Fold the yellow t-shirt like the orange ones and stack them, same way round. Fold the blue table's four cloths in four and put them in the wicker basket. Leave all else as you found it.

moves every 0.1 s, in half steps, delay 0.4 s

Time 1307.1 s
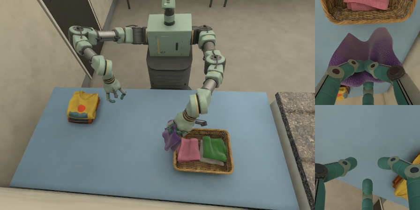C560 R422706383499600491400500509038t500473646i523514647m477513647e380643445 L504697322466593490541505409007t500501645i504492647m478489644e553657391

L518556502501500504500e518538487
L529550502501500504500e548532484
L540540504502500506500
L553532504500500506500
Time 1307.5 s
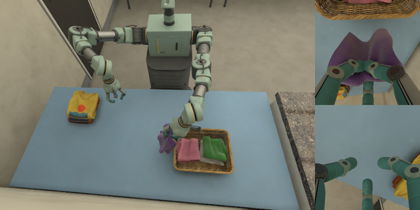C560 R421706383499600491400500509038t500473646i523514647m477513647e380643445 L499705320463593493540509409007t500501645i504492647m478489644e540663392

L561526503500500506500
L561528503500500506500
L554524501
L548522501500500504500
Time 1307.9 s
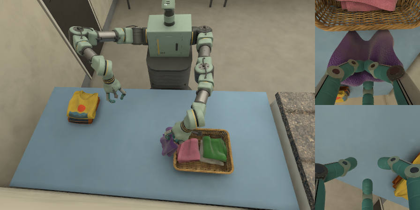C560 R422706383499600491400500509038t500473646i523514647m477513647e381643445 L502714319462592495540512409007t500501645i504492647m478489644e547668390

L544520503500500504500
L541518502500500504500
L539516502
L535514502
